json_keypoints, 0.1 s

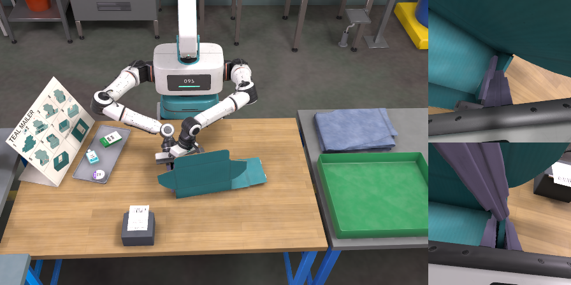R 600 -70 27, 79 12 -60, 15 -99 0, 12. L 578 -67 92, 22 -28 -94, 70 -63 35, 0. Base. Camera 1663 7 1491, -67 5 -74, 5 100 2
{"right": {"points": [505.2, -84.9, 98.7, 597.8, -54.4, 26.9, 602.6, -86.2, 26.8]}, "left": {"points": [551.6, -33.4, 204.0, 584.6, -73.2, 95.2, 570.6, -60.7, 88.2]}, "base": [0.0, 0.0, 0.000]}

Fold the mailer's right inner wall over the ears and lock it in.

{"right": {"points": [501.4, -82.9, 74.3, 597.6, -53.7, 6.7, 602.1, -85.6, 7.1]}, "left": {"points": [555.5, -31.7, 176.5, 586.8, -68.2, 66.0, 572.7, -55.4, 59.7]}}
